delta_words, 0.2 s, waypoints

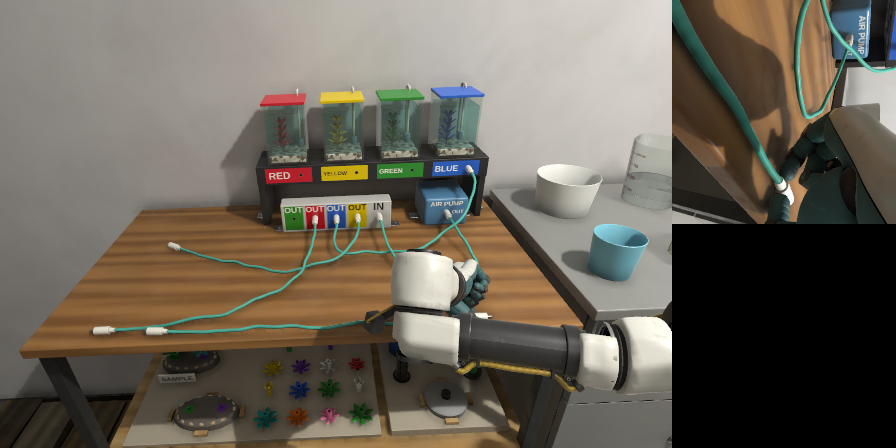R 217 465 518, 67 75 -1, 3 -1 100, 6, tips 17 27 106, 19 54 107, 7 43 74, -10 40 66, -21 39 59. Base. Camera 466, -2 48 88, 100 4 0

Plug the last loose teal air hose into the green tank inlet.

R right 1 down 3 near 2 tipaway 0 close 5t501505499i501497499m500500498r500500498l500500498 B500500500
